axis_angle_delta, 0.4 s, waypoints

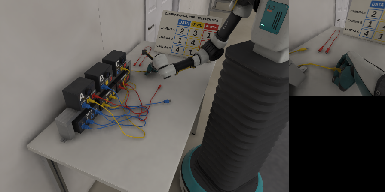R 340 -516 3, 35 -37 -86, -73 -69 0, 2, tips 18 34 106, 19 56 108, 6 45 63, -10 42 56, -22 42 51. Base. Camera 895 498 722, -37 -69 -62, -88 47 1

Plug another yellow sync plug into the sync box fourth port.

position: -2.2 5.3 -0.2; rotation: 0.00 -0.01 -1.00 9.3; gripper: 0.0; thumb: 0.0 0.8 -0.4; index: 0.1 -0.8 -0.3; middle: 0.0 0.0 0.0; ring: -0.1 0.1 0.0; little: 0.0 0.0 0.0
base: 0.0 0.0 0.0
